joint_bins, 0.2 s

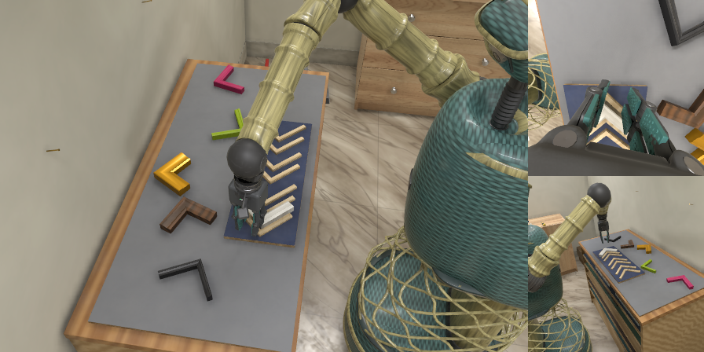R joints 129 -3 64 97 -49 -64 -1, 578 269 95, 0 -1 -100, 99 -15 0, 32. Torso joints 415. Base. Camera 334 986 1102, 19 -64 -74, -96 -28 0

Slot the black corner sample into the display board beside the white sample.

113 116 138 100 121 114 75 73 127 128 128 128
